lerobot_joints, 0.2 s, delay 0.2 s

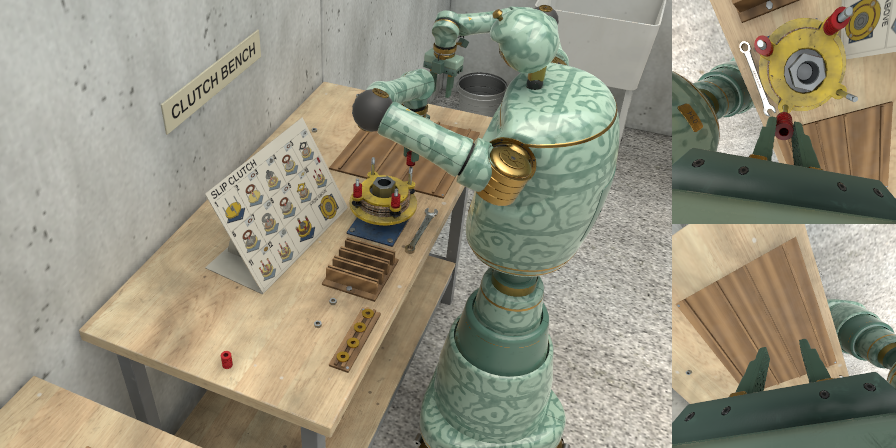R joints 120 80 -113 119 -120 110 -76, 369 -390 216, 0 0 -100, -98 20 0, 43. L joints 113 6 -104 107 131 -88 2, 338 -35 205, -1 1 -100, 86 -51 -1, 22. Torso joints 402. Base. Camera -143 1514 1273, 32 -70 -63, -91 -41 -1
{"right_j1.pos": 120.1, "right_j2.pos": 80.0, "right_j3.pos": -112.6, "right_j4.pos": 118.9, "right_j5.pos": -120.5, "right_j6.pos": 110.2, "right_j7.pos": -76.1, "right_grip.pos": 39, "left_j1.pos": 112.8, "left_j2.pos": 5.7, "left_j3.pos": -103.8, "left_j4.pos": 107.4, "left_j5.pos": 130.8, "left_j6.pos": -87.9, "left_j7.pos": 2.5, "left_grip.pos": 20, "t1.pos": 402.4, "forward.pos": 0.0, "left.pos": 0.0, "turn_left.pos": 0.0}

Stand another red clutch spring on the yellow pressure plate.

{"right_j1.pos": 120.1, "right_j2.pos": 80.1, "right_j3.pos": -112.6, "right_j4.pos": 118.9, "right_j5.pos": -120.4, "right_j6.pos": 110.1, "right_j7.pos": -76.2, "right_grip.pos": 39, "left_j1.pos": 112.0, "left_j2.pos": 4.6, "left_j3.pos": -104.0, "left_j4.pos": 106.5, "left_j5.pos": 129.6, "left_j6.pos": -87.2, "left_j7.pos": 2.7, "left_grip.pos": 0, "t1.pos": 402.4, "forward.pos": 0.0, "left.pos": 0.0, "turn_left.pos": 0.0}
